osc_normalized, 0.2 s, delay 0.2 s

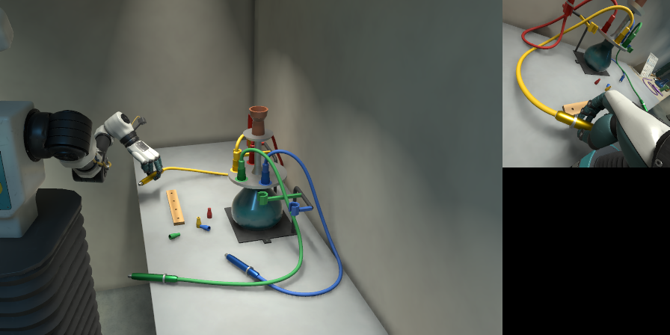R 555 -261 83, 4 -10 -99, -49 -87 7, 14, tips 14 29 125, 26 57 126, 6 60 125, -10 41 58, -22 40 53. Base. Camera -1075 -618 922, 90 0 -44, 0 -100 1

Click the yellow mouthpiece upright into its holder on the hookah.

[-0.020, -0.125, 0.104, -0.064, 0.170, 0.239, 1.00, 0.000, 0.000, 0.000, 0.000, 0.000, 0.000, 0.000, 0.000, 0.000, 0.000, 0.000, 0.000, 0.000, 0.000, 0.000, 0.000, 0.000, 0.000]
